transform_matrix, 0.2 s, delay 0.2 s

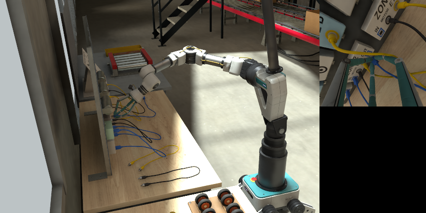R 897 -264 95, 80 -1 -60, -60 1 -80, 8, tips 0 -6 198, 12 5 200, -12 5 199. Base. Camera 1006 1560 986, -18 -88 -43, -97 23 -7
matrix: -0.010 -0.600 0.800 0.897 -1.000 0.008 -0.006 -0.264 -0.002 -0.800 -0.600 0.095; gripper: 0.008; thumb: 0.000 -0.006 0.198; index: 0.012 0.005 0.200; middle: -0.012 0.005 0.199
base: 0.000 0.000 0.000

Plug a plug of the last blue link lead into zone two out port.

matrix: -0.018 -0.601 0.799 0.901 -0.999 -0.011 -0.032 -0.265 0.028 -0.799 -0.601 0.093; gripper: 0.000; thumb: 0.000 0.002 0.195; index: -0.004 -0.003 0.194; middle: 0.004 -0.003 0.193
